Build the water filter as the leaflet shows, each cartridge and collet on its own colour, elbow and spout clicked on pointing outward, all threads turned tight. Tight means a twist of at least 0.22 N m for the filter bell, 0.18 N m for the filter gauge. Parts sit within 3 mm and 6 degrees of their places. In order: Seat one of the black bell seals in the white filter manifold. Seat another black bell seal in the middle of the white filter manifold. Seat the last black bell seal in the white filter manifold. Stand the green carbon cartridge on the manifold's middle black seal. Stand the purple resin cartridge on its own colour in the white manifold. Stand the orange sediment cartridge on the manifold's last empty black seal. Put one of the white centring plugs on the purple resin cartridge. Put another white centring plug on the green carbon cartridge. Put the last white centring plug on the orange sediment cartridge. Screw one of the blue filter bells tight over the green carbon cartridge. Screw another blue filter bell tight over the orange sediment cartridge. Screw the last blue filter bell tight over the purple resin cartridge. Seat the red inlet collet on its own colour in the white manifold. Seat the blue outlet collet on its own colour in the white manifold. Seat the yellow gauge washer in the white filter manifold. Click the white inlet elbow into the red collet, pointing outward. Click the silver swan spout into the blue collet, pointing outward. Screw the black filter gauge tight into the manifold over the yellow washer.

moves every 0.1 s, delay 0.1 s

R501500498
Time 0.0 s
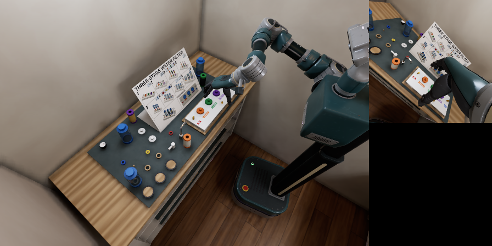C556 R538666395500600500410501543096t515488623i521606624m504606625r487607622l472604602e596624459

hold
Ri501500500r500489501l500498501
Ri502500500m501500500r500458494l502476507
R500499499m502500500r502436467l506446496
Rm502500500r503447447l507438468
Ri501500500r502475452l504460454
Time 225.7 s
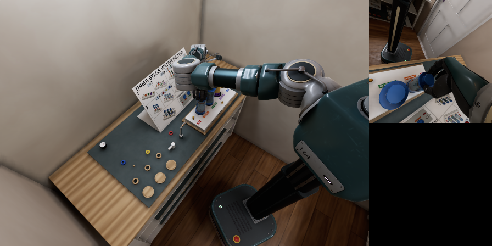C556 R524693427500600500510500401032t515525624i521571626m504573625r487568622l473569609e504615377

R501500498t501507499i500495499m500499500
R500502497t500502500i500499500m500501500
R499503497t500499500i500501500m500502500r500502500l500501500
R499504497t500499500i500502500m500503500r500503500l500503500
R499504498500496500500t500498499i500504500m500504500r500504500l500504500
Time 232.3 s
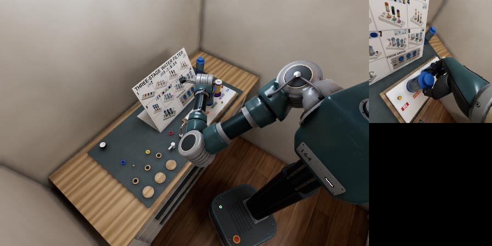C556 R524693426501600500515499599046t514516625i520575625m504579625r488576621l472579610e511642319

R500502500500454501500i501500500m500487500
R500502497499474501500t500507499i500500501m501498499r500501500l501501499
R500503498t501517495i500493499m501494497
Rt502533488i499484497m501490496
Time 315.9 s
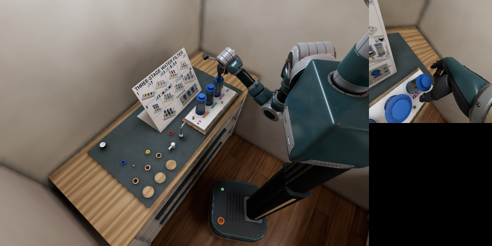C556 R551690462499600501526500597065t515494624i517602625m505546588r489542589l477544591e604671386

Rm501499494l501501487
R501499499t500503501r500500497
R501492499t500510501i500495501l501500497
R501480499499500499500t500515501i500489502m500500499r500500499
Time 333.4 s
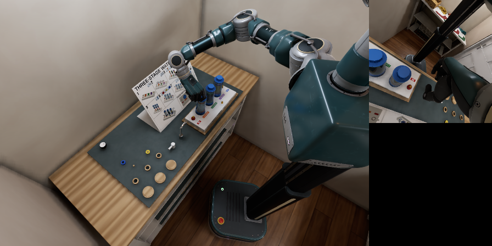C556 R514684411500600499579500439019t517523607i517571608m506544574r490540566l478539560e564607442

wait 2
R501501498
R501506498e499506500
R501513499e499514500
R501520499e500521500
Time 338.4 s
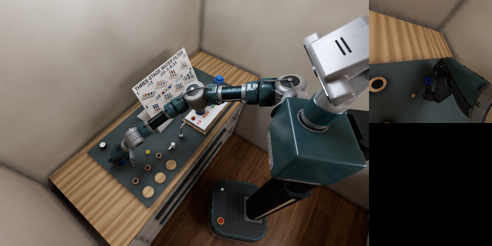C556 R422733346501600500401501486019t517523607i517571608m506544574r490540566l478539560e514651385

hold
hold
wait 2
R500503502
R499507504
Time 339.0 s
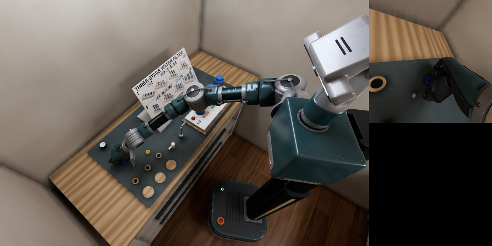C556 R422734346500600500401500486019t517523607i517571608m506544574r490540566l478539560e514651384

R499511503
R500511500
R501510499
R502507499
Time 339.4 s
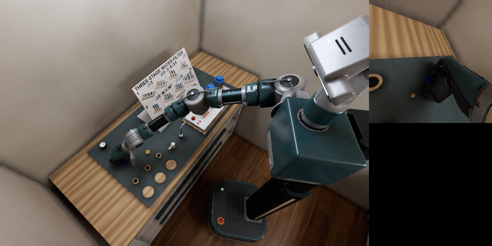C556 R421737348501600500401501486019t517523607i517571608m506544574r490540566l478539560e514654381

R502504499
hold
Ri499501501
hold
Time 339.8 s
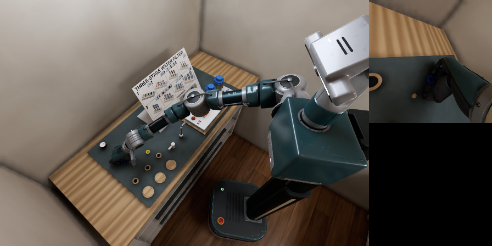C556 R421739348500600500401500486019t517523606i517571607m506544574r490540566l478539560e514655379

hold
Rt500505500i500496501
hold
Rt501505500
Ri501495500
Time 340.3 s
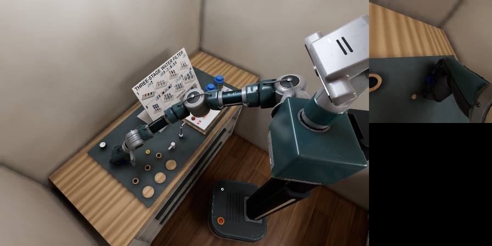C556 R420739348500600500401500486014t517526606i517569607m506544574r490540566l478539560e514655379

hold
Rt500502500i500495500
Ri500496501
Rt500502501i500496501
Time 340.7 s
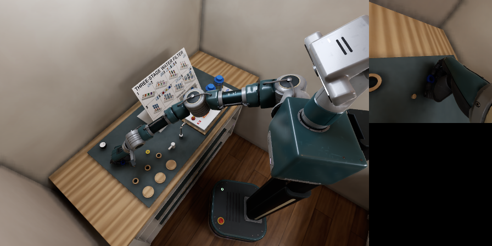C556 R420739348500600500401500486011t517528606i518565607m506544574r490540566l478539560e514655379

Rt500499500i500500501
Rt500501499i500498499m500500499r500500499l501501499
Rt501504498i501496498m500500497r500500497l501500497
Rt501505498i501495498
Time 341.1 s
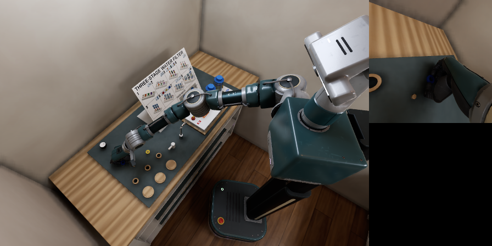C556 R420739348500600500401500486011t517528606i518564607m506544574r490540565l479539559e514655379

Rt501505499i501494499m500500497r500500497l501500497
Rm500500497r500500497l501501497
Rm500500497
Rt500505498i501494498m500500497r500500497l500500498
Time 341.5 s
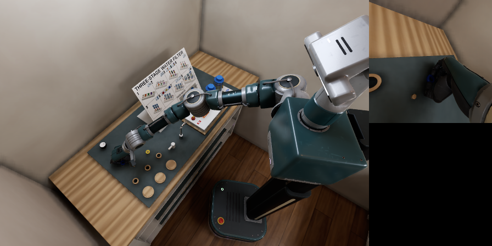C556 R420739348500600500401500486009t518530606i518564607m506544570r490540561l479539555e514655379

Ri501493498m500500497r500501497l500500498
hold
Rm500500497r500501497l500501498
R504501500
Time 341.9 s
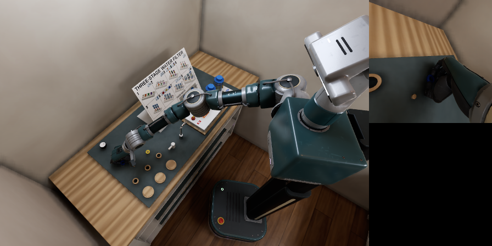C556 R420739348500600500401500486008t518530606i518564607m506544566r490541558l479540553e514655379

R504493500
R504481500m500501498r500501499l500501499
R506462504500501500500e498475528
R511450509
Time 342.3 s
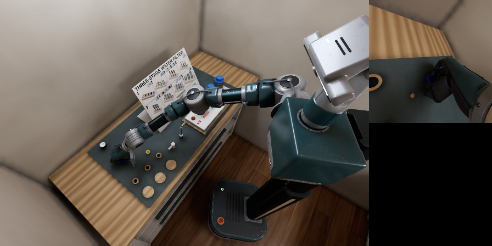C556 R421735348500600500401500486009t518530606i518564608m506544564r490542557l478541551e514654382

R520449520500502500500r499501499
R529457528500503500500
R536470537500504500500
R540480541500505500500e530483552
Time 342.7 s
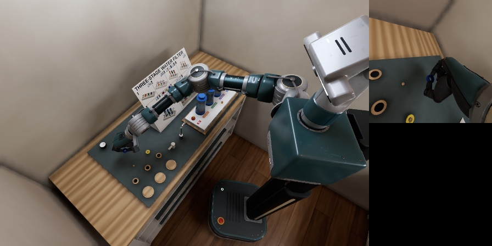C556 R429716357499600500401499489009t518530606i518564608m506545563r490542556l478541551e517641401

R542488543500505499500e532486547
R542489543500505499500e534487543
R542490544500504499500
R542489544501504499500
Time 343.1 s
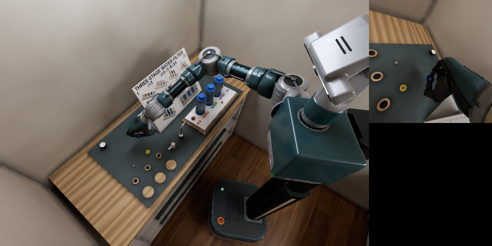C556 R447710376499600500400499497009t518530606i518564608m506545563r490542556l478541551e534634425

R542490544500505499500
R542490543500505500500
R542490544500505500500
R541490543500504499500e549488525
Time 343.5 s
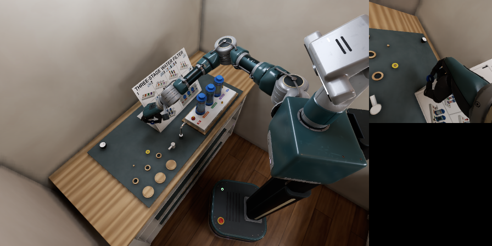C556 R461707392499600500400499502009t518530606i518564608m506545563r490542556l478541551e548632436

R541490543500504499500e549486521
R541490543500505500500
R541489543500505500500
R541489544501505500500
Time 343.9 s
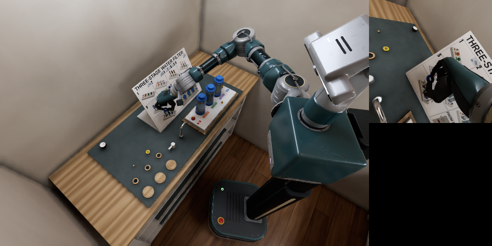C556 R477703410499600500400499509009t518530606i518564608m506545563r490542556l478541551e568628445

R541489543501504499500t499504499i502492496r500501500l500501500
R542490543500505499500
R541490543500505500500
R541490543500505500500
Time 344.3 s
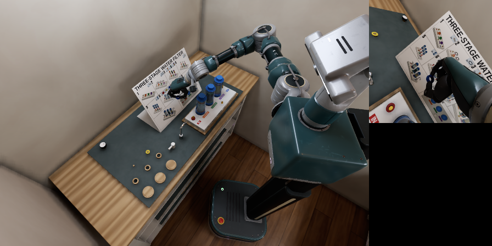C556 R494699428500600500401500516009t518530607i518563608m506545563r490543556l478542551e590625448

R542490542500504500500
R543489541500504500500
R546489539500505500500
R547489537500505499500e547496486
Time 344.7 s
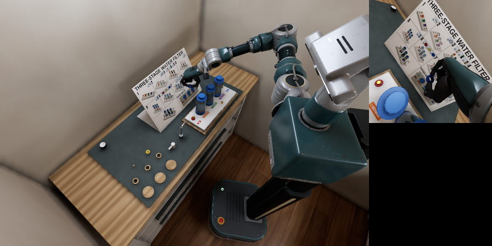C556 R510695445499600500402499521009t517530607i518563608m506545563r490543556l478542551e611623446

R549490534500505499500e545500483
R550490532500505500500
R552490529500505500500
R554490527500504500500
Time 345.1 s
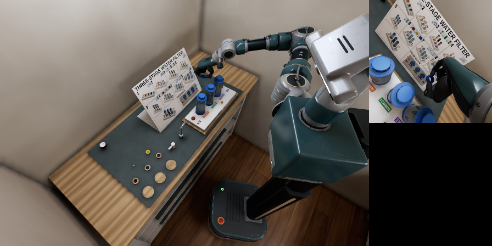C556 R530691459500600500404500528009t517530607i518563608m506545563r490543556l478542551e630622439

R555491525500504500500
R554494524500504500500e533501475
R551506522500504499500e527506478
R546521520500504499500
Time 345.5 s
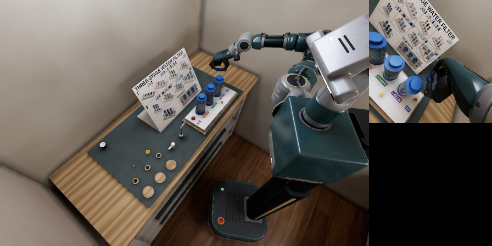C556 R552688470499600500406499534009t517530607i518563608m506545563r490543556l478542551e645620429

R533539515
R518550509501502500500
R506555503e492517507
R500551500
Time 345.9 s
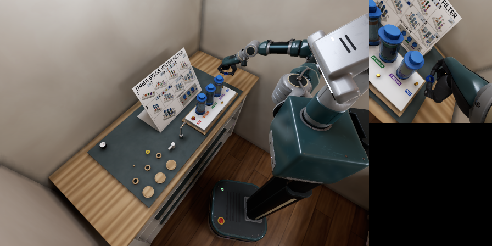C556 R564704476500600500407500537009t517530607i518563608m506545563r490543556l478542551e650624425

R499538499
R499524499
R499510498
R499503498
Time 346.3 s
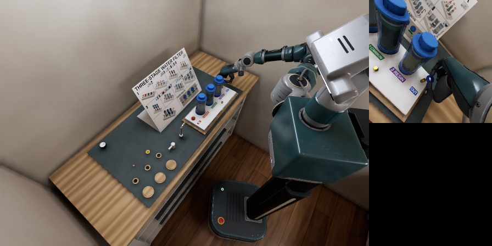C556 R564718476500600501407500537009t517530607i518563608m506545563r490543556l478542551e646629428

hold
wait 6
R498499498
R497500498
hold
